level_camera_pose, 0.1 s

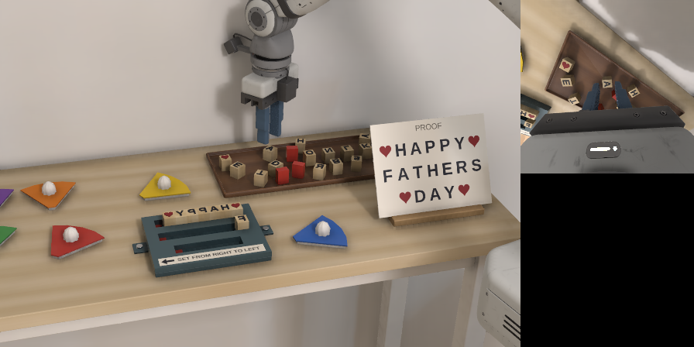R 25 686 1338, 0 100 1, 58 -1 81, 28. Base. Camera 743, 1 50 87, 100 -1 0
R506671584500600501558499581028 B500500500

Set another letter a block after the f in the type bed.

R506676584500600501558499582028
